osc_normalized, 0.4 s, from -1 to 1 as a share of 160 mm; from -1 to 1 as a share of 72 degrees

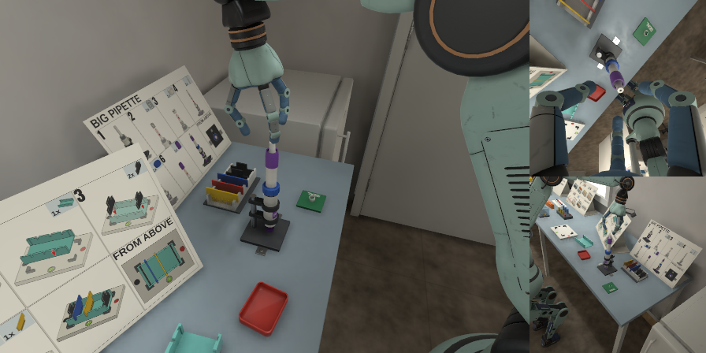R 385 -264 298, -21 0 -98, -98 -6 21, 69, tips 0 -43 147, 37 21 147, -37 21 147. Camera 246 235 574, 22 -77 -61, -96 -28 1

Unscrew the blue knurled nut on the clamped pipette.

[0.011, -0.001, -0.064, -0.003, 0.015, 0.000, 0.03, 0.000, 0.000, 0.000, 0.000, 0.000, 0.000, 0.000, 0.000, 0.000]
